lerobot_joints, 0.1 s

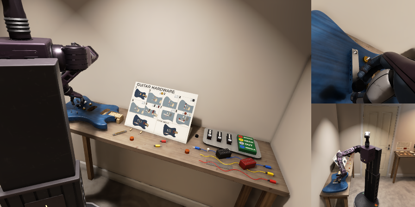R joints 84 15 -131 92 63 -81 158, 473 -121 83, 0 0 -100, 38 -93 0, 29, tips 12 19 104, 20 60 105, 5 60 105, -8 33 55, -18 33 49. Torso joints 839. Base. Camera -713 -203 657, 83 -35 -44, -36 -93 7
{"j1.pos": 84.3, "j2.pos": 14.8, "j3.pos": -131.2, "j4.pos": 91.5, "j5.pos": 63.5, "j6.pos": -81.3, "j7.pos": 157.9, "grip.pos": 36, "thumb_x.pos": 12.3, "thumb_y.pos": 18.7, "thumb_z.pos": 104.4, "index_x.pos": 20.1, "index_y.pos": 59.8, "index_z.pos": 105.0, "middle_x.pos": 5.1, "middle_y.pos": 60.5, "middle_z.pos": 105.1, "ring_x.pos": -8.2, "ring_y.pos": 33.5, "ring_z.pos": 54.7, "little_x.pos": -17.8, "little_y.pos": 32.9, "little_z.pos": 49.4, "t1.pos": 838.8, "forward.pos": 0.0, "left.pos": 0.0, "turn_left.pos": 0.0}

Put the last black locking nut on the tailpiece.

{"j1.pos": 86.8, "j2.pos": 14.3, "j3.pos": -132.7, "j4.pos": 93.6, "j5.pos": 65.1, "j6.pos": -81.2, "j7.pos": 159.3, "grip.pos": 36, "thumb_x.pos": 11.7, "thumb_y.pos": 18.4, "thumb_z.pos": 104.7, "index_x.pos": 20.1, "index_y.pos": 59.9, "index_z.pos": 104.9, "middle_x.pos": 5.3, "middle_y.pos": 61.1, "middle_z.pos": 105.1, "ring_x.pos": -8.2, "ring_y.pos": 33.5, "ring_z.pos": 54.9, "little_x.pos": -17.7, "little_y.pos": 33.0, "little_z.pos": 49.9, "t1.pos": 838.9, "forward.pos": 0.0, "left.pos": 0.0, "turn_left.pos": 0.0}
